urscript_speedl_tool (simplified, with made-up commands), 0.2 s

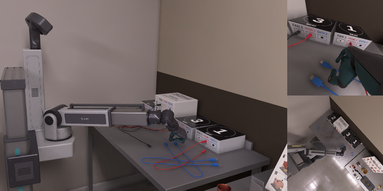R 216 647 1524, -15 92 37, 97 6 25, 9, tips 17 28 104, 18 67 105, 6 36 86, -8 31 78, -18 32 70. Base. Camera 683, 1 24 97, 100 -3 0

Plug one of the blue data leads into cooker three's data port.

speedl(in_tool([0.001, 0.000, 0.032, 0.00, 0.00, 0.00]), a=5)
rq_move(232)
set_thumb([0.000, 0.000, 0.000])
set_index([0.000, 0.000, 0.000])
set_middle([0.000, 0.000, 0.000])
set_ring([0.000, 0.000, 0.000])
set_little([0.000, 0.000, 0.000])
set_base([0.000, 0.000, 0.00])
